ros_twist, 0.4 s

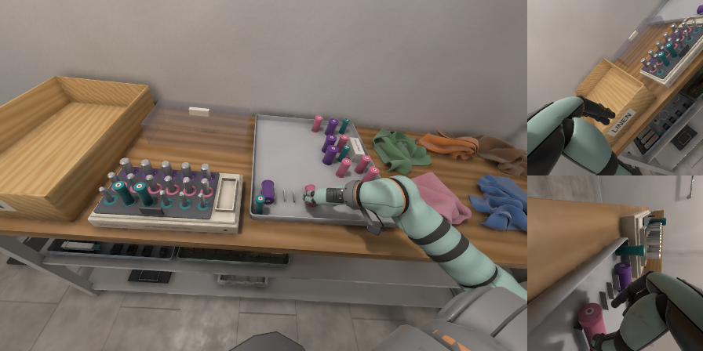R 401 -363 847, 55 -27 -79, 45 89 1, 26, tips 13 13 104, 12 66 105, 5 37 62. L 438 431 1094, 0 0 -100, -87 50 0, 81, tips 13 10 103, 18 -89 104, 3 -90 105. Base. Head -27 37. Camera 175 -39 1299, 58 -36 -73, -44 -89 9

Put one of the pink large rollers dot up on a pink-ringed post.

right_twist: {linear: {x: -0.001, y: 0.002, z: -0.055}, angular: {x: 0.00, y: 0.00, z: 0.00}}
right_gripper: {position: 0.026}
right_thumb: {thumb_x: 0.000, thumb_y: 0.000, thumb_z: 0.000}
right_index: {index_x: 0.000, index_y: 0.000, index_z: 0.000}
right_middle: {middle_x: 0.000, middle_y: 0.000, middle_z: 0.000}
left_twist: {linear: {x: 0.000, y: 0.000, z: 0.000}, angular: {x: 0.00, y: 0.00, z: 0.00}}
left_gripper: {position: 0.081}
left_thumb: {thumb_x: 0.000, thumb_y: 0.000, thumb_z: 0.000}
left_index: {index_x: 0.000, index_y: 0.000, index_z: 0.000}
left_middle: {middle_x: 0.000, middle_y: 0.000, middle_z: 0.000}
cmd_vel: {linear: {x: 0.000, y: 0.000}, angular: {z: 0.000}}
head: {pan: 0.00, tilt: 0.00}
